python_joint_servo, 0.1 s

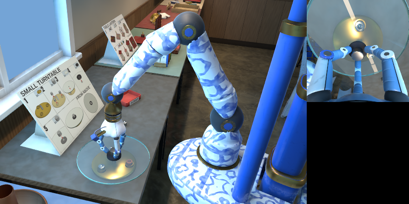R joints -22 24 4 119 -3 38 65, 416 169 75, 0 0 -100, 79 -61 0, 38, tips 0 -26 147, 23 13 147, -23 14 147. Torso joints 507. Base. Camera -69 815 770, 39 -77 -51, -87 -48 6
arm.servo_j([-0.379, 0.416, 0.073, 2.072, -0.045, 0.659, 1.142])
arm.gripper.move(0.038)
arm.move_thumb(0.000, -0.026, 0.147)
arm.move_index(0.023, 0.013, 0.147)
arm.move_middle(-0.023, 0.014, 0.147)
torso.move(0.507)
base.move(0.000, 0.000, 0.000)

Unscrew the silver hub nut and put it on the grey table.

arm.servo_j([-0.489, 0.416, -0.055, 2.070, 0.037, 0.663, 1.589])
arm.move_index(0.023, 0.014, 0.147)
